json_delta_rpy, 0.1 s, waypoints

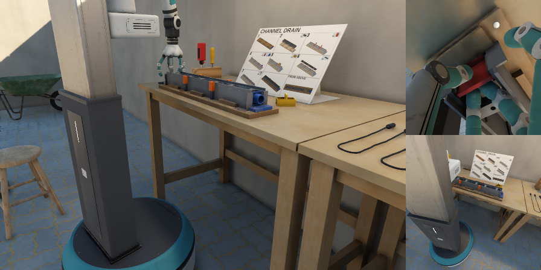R 421 164 926, -2 2 -100, -20 -98 -1, 15, tips 0 -15 147, 60 -20 147, 9 13 146, -10 14 147, -60 -20 147. Base. Camera -463 -1005 1100, 64 69 -34, 73 -69 -1

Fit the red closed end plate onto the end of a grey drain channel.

{"arm": {"position": {"x": -0.3, "y": -0.4, "z": -0.2}, "grip": 0.13, "thumb": {"thumb_x": 0.0, "thumb_y": -2.6, "thumb_z": 0.0}, "index": {"index_x": -0.3, "index_y": -0.1, "index_z": 0.4}, "middle": {"middle_x": 2.3, "middle_y": 4.0, "middle_z": 0.7}, "ring": {"ring_x": -0.5, "ring_y": 0.7, "ring_z": 0.1}, "little": {"little_x": -0.4, "little_y": 0.7, "little_z": -0.2}}, "base": {"forward": 0.7, "left": 0.2, "turn_left": 0.0}}
